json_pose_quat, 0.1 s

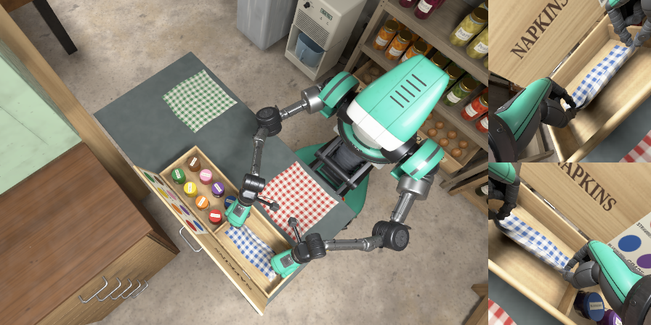R 725 -96 70, -5 8 -100, 99 16 -4, 0, tips 15 37 124, 17 52 125, 7 45 62, -10 43 56, -22 42 51. L 723 96 68, -4 1 -100, -96 26 4, 0, tips 15 -37 123, 20 -51 124, 7 -45 62, -10 -43 56, -22 -42 51. Base. Camera 915 39 1264, -29 -24 -93, -73 68 5
{"right": {"position": [0.725, -0.096, 0.070], "rotation": [0.046, -0.646, -0.762, -0.015], "gripper": 0.000, "thumb": [0.015, 0.037, 0.124], "index": [0.017, 0.052, 0.125], "middle": [0.007, 0.045, 0.062], "ring": [-0.010, 0.043, 0.056], "little": [-0.022, 0.042, 0.051]}, "left": {"position": [0.723, 0.096, 0.068], "rotation": [0.015, 0.608, -0.794, -0.014], "gripper": 0.000, "thumb": [0.015, -0.037, 0.123], "index": [0.020, -0.051, 0.124], "middle": [0.007, -0.045, 0.062], "ring": [-0.010, -0.043, 0.056], "little": [-0.022, -0.042, 0.051]}, "base": [0.000, 0.000, 0.000]}

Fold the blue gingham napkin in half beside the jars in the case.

{"right": {"position": [0.723, -0.096, 0.065], "rotation": [0.048, -0.646, -0.762, -0.012], "thumb": [0.016, 0.046, 0.122], "index": [0.018, 0.045, 0.123], "little": [-0.021, 0.041, 0.051]}, "left": {"position": [0.721, 0.096, 0.063], "rotation": [0.016, 0.612, -0.791, -0.019], "thumb": [0.017, -0.052, 0.117], "index": [0.020, -0.036, 0.117], "ring": [-0.010, -0.043, 0.055], "little": [-0.021, -0.041, 0.052]}}
